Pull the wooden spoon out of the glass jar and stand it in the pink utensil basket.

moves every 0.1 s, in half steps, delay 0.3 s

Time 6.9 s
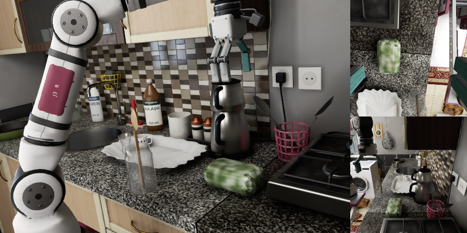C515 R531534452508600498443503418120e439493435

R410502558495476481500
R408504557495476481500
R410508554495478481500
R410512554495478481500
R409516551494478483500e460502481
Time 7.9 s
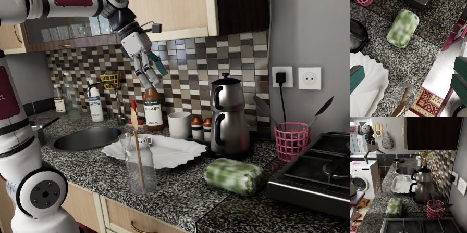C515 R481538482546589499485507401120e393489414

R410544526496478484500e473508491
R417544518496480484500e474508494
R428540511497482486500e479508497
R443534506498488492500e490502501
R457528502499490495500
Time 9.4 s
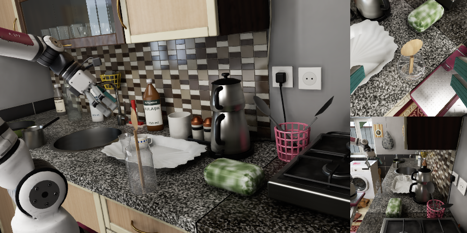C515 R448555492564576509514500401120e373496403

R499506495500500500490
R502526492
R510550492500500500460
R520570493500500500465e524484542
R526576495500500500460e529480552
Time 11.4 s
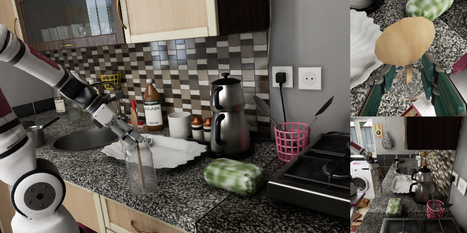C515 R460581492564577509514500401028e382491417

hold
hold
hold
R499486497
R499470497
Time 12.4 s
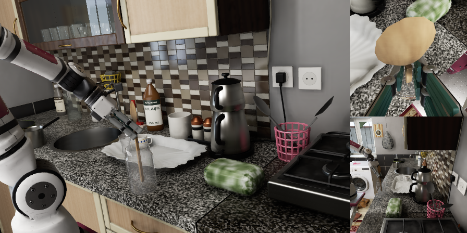C515 R460572492563577510515500401015e379492412

R500406496
R500416496
R500428496e516492516
R500444496
R500458496
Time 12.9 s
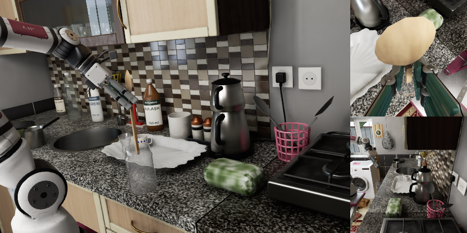C515 R460547492563577510515500401015e377494406

R499478497
hold
hold
R499502497
hold
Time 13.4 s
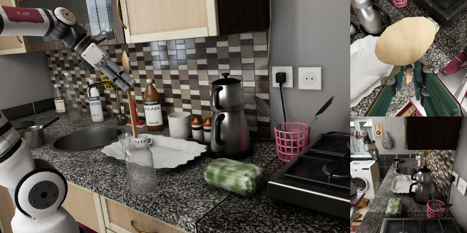C515 R460537491563577509514500401015e377494406

R512500495
R536498491501500498500
R563496484501498498500
R584494480501494498500
R597496478501492498500e550480537
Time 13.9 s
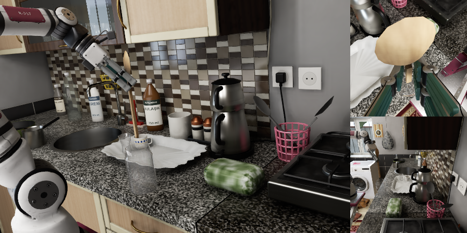C515 R464537491564577509514500401015e378493407

R603498480500488496500e554482539
R606498482500486496500e562482537
R608498483503482495500e568482538
R609500486503480495500
R607502489503480495500
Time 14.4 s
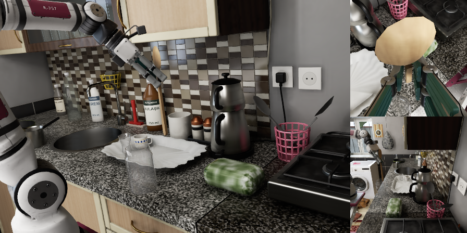C515 R490536487563576515523500403015e388490411

R587504494502484497500
R549502496502490497500
R522500499502494497500
R513502498
R515502498501498498500
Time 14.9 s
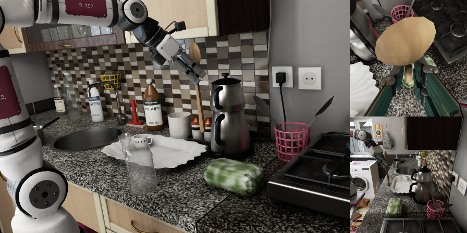C515 R514537485562574526538501407015e401488417

R515502498501496498500
R514502499
R514502497500498500500
R514502497500496500500
R513500498
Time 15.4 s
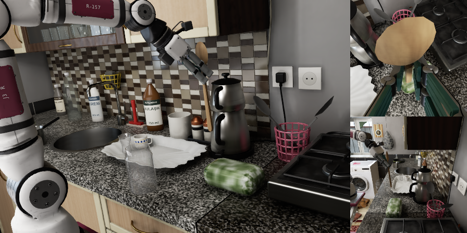C515 R518537485562573529540502409015e403488418

R514500499501496498500
R515500498
R514502497501498498500e538500511
R513504498500496500500e543502507
R513502501e542502508
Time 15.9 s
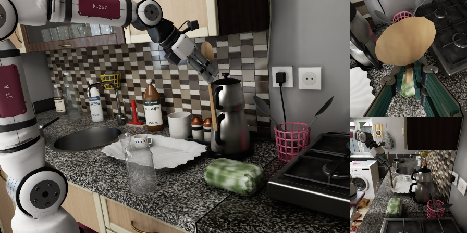C515 R522537486561573531543502410015e406487420

R514502499501498498500e538500514
R510502499503498499500e533500515
R507504497502496501500e530500516
R504502498500496500500e528502519
R505502499e525500520
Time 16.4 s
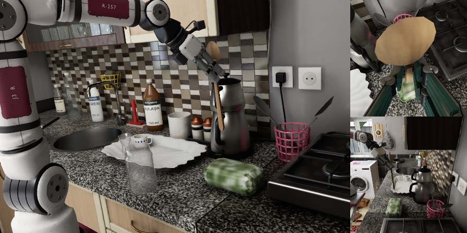C515 R526537486561572532545502411015e412488416

R505504496500498500500e526500523
R505506496e526500523
R503506495500498500500e524502522
R503504495500496500500e522502522
R504504493e522500522
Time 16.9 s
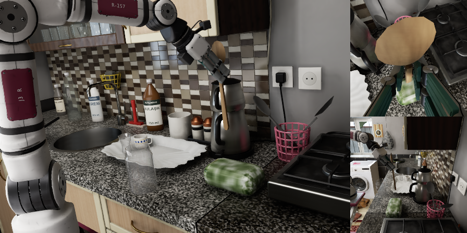C515 R530538487560572535548502412015e420489411

R505504496500498500500e524500519
R505502496501498498500e527502514
R503502495e527504509
R506504494503496499500e534506506
R525504501503494499500e564516494
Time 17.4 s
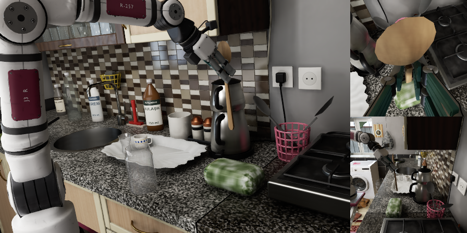C515 R534538487559572536550502413015e423489412

R550508509501490498500e607532477
R569512518501488498500e635546473
R581516527504488498500e654564480
R588516536504488498500e662580494
R591518543501490498500e658592517
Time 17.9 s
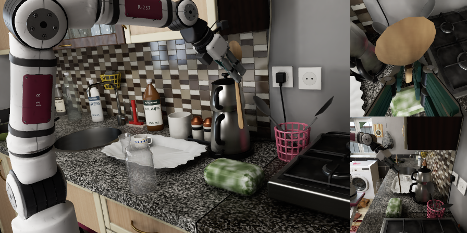C515 R543539489557571540555502417015e434492409

R592518548501492498500
R589518553
R581516555502498497500
R569514553
R557512545
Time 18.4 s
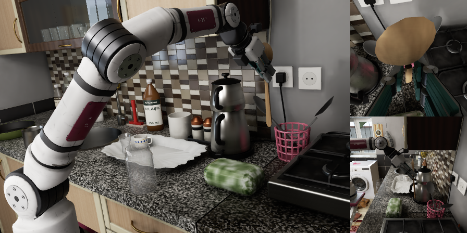C515 R568543501554571546563503422015e469511407

R541506533
R528504524e539556575
R514502511e530546555
hold
hold
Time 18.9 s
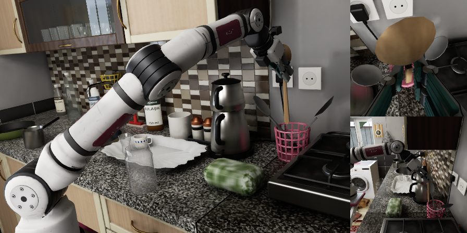C515 R585546515554570546563503423015e487527427

hold
hold
hold
hold
R493500496
hold
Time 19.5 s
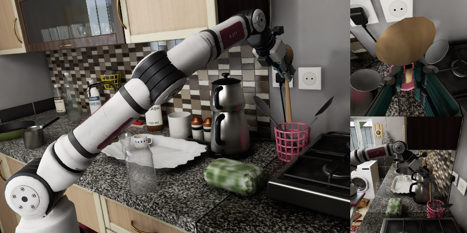C515 R586547515554570546563503422015e488529428

hold
hold
R498524496
R501548498
R502568497502500501500
R499576497
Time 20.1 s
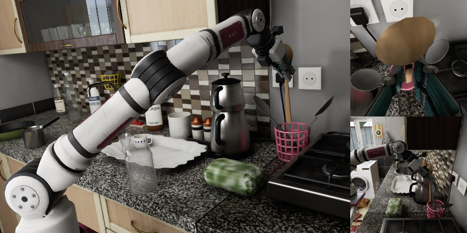C515 R586548515554570546563503422015e488529427

R500580496499500502500
R499576497
R499566497
R498558496502500501500
R497546498
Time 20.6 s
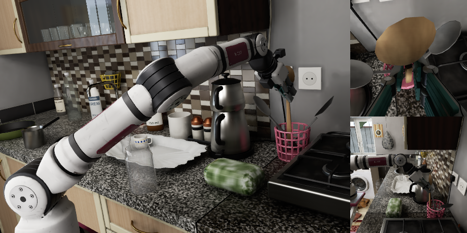C515 R587566515553571546563503422015e490532422

R497538498
R497528498
R498520496
R498510496
hold
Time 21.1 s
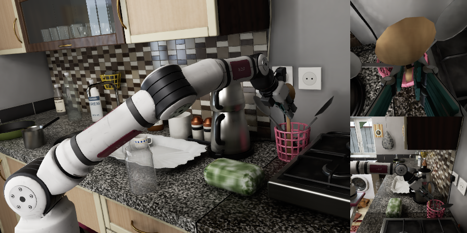C515 R587580516553571547563504422015e493536420

hold
R498500496500500500540
R498500496500500500540
R497502498500500500540
R497502498500500500533
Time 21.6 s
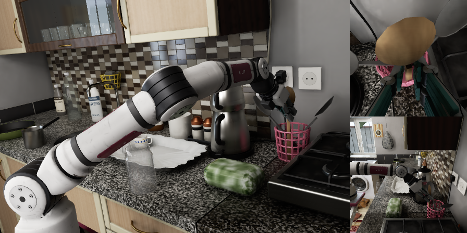C515 R587581515553571547563504422018e493537420

hold
hold
R496498495
R490488489
R481478482
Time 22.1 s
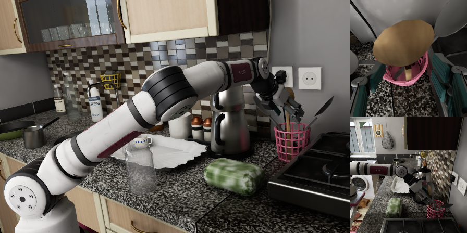C515 R587581515553571546563504422070e493537420

R470464473
R462450466
R453434458
R449426453e467460478
R450424454e466460480
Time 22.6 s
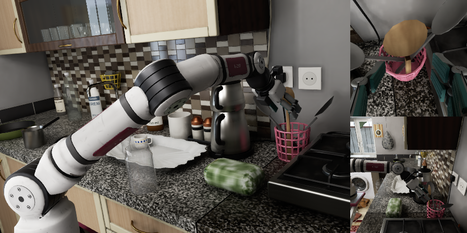C515 R581573510553571546563504422070e488530413

R454426456e470470484
R461436463e479480492
R471452474
R486474485
hold
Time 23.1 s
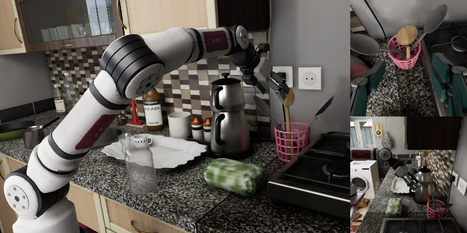C515 R569554500553571546563503422070e476518403

hold
R497502498
hold
hold
hold
hold
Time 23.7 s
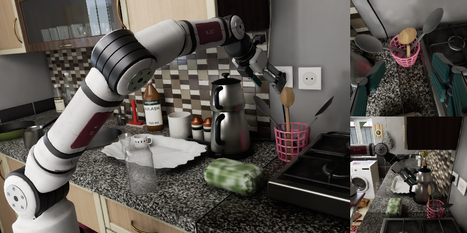C515 R567551498553571546563504422070e474516402

hold
hold
hold
hold
hold
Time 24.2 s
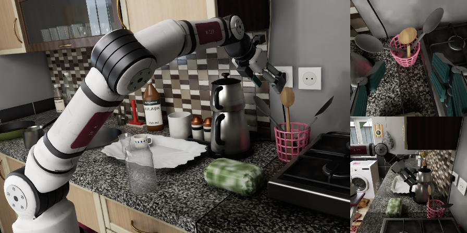C515 R567551498553571546563504422070e474516402

hold
hold
hold
hold
hold
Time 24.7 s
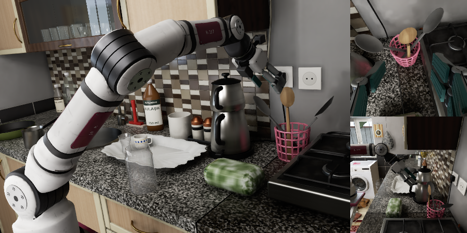C515 R567551498553571546563504422070e474516402

done
